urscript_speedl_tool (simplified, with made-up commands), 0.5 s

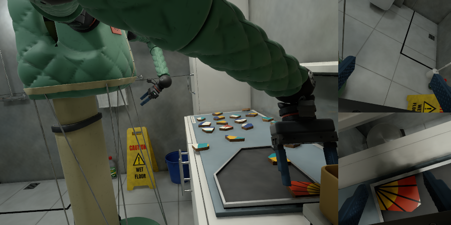R 264 248 375, -6 90 -43, -99 0 14, 80. L -206 182 1370, -84 55 1, -12 -20 97, 110. Camera 305, -2 20 98, 99 11 0

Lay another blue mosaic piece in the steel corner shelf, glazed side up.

right: speedl(in_tool([-0.231, 0.022, -0.137, 0.13, -0.14, -0.54]), a=5)
right: rq_move(69)
left: speedl(in_tool([-0.001, 0.001, 0.000, 0.00, 0.00, 0.00]), a=5)
left: rq_move(0)
